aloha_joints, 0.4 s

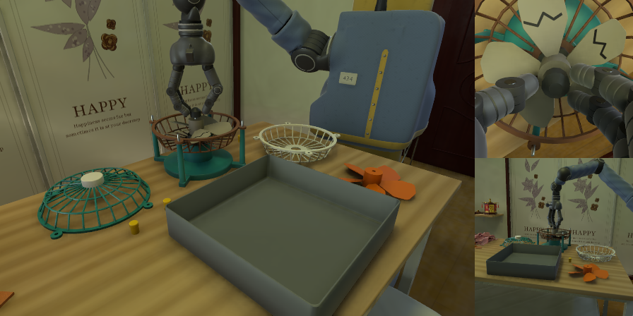R joints 144 36 -138 109 -68 35 -153, 716 -296 170, 0 0 -100, 57 -82 0, 30, tips 0 -27 177, 15 25 178, -15 26 178. Torso joints 459. Base. Camera 1295 236 384, -75 -51 -43, -56 83 -1
[2.516, 0.636, -2.407, 1.898, -1.179, 0.616, -2.677, 0.20, 0.000, -0.027, 0.177, 0.015, 0.025, 0.178, -0.015, 0.026, 0.178, 0.459, 0.000, 0.000, 0.000]

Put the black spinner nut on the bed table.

[2.469, 0.669, -2.326, 1.891, -1.253, 0.585, -2.007, 0.20, 0.000, -0.027, 0.177, 0.015, 0.026, 0.178, -0.015, 0.026, 0.178, 0.458, 0.000, 0.000, 0.000]
